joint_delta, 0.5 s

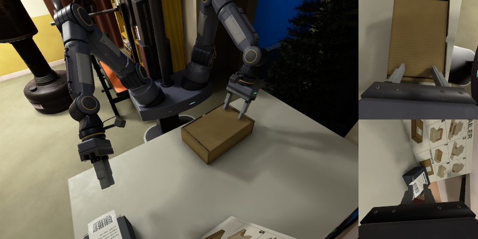R joints 26 15 3 99 25 9 -133, 579 -424 151, 80 -6 -60, 58 -21 79, 26. L joints -47 33 -50 101 33 55 82, 469 96 88, 9 -37 -93, -99 -16 -3, 70. Torso joints 361. Base. Camera 905 -318 611, -67 26 -69, 44 89 -9

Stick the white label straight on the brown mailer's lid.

R931594933481655488093500 L504508504505504493497501 B500500500
